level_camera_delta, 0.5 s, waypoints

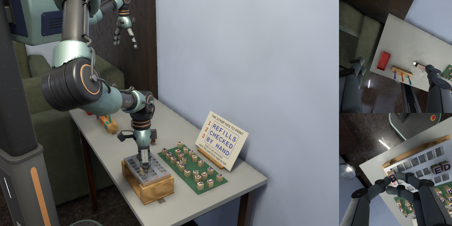R -87 602 811, 4 100 -8, -14 8 99, 0, tips 0 -18 145, 12 9 144, -12 -12 128. L -242 358 1582, 0 100 0, 78 0 -62, 126, tips 0 75 145, 12 -74 147, -12 -74 147. Base. Camera 733, 0 44 90, 100 1 0

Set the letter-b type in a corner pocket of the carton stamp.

R501500499504503502501t500506498i500495498m500500500 L500500500500500500500 B500500500
